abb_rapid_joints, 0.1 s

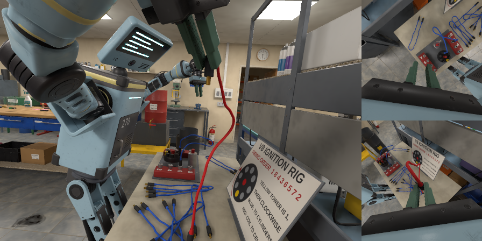R joints 138 68 -83 44 119 -114 -63, 432 -580 505, 37 60 -71, 85 -53 0, 13. L joints 155 59 -115 95 -59 93 165, 446 344 441, 17 -20 -96, -77 -64 0, 21. Torso joints 493. Base. Camera 417 -860 455, -7 98 -16, 100 8 5
T_ROB_R: MoveAbsJ [137.7,68.3,-82.7,43.8,118.5,-113.5,-62.6], vmax, fine, tool0;
T_ROB_R: g_MoveTo 13.3;
T_ROB_L: MoveAbsJ [154.6,59.5,-115.4,95.0,-59.3,92.8,164.6], vmax, fine, tool0;
T_ROB_L: g_MoveTo 21.3;
Set_torso [492.8];
Set_base [0.0,0.0,0.0];

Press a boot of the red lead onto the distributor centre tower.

T_ROB_R: g_MoveTo 0.3;
